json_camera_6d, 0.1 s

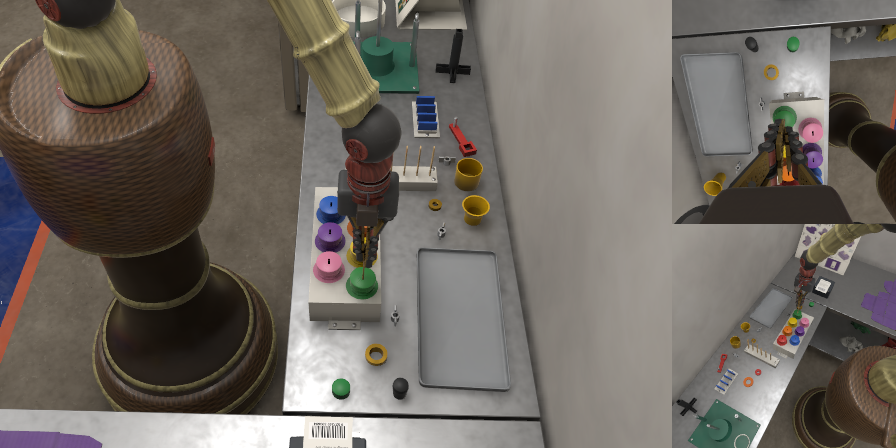R 49 47 1134, 0 62 78, -100 -4 3, 1. Camera 1093, 0 -62 -78
{"arm": {"position": [0.049, 0.047, 1.134], "rotation": [-0.055, 0.781, -0.622, -0.998, -0.042, 0.035], "gripper": 0.001}}

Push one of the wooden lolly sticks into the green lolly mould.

{"arm": {"position": [0.048, 0.065, 1.158], "rotation": [-0.055, 0.779, -0.625, -0.998, -0.039, 0.039], "gripper": 0.000}}
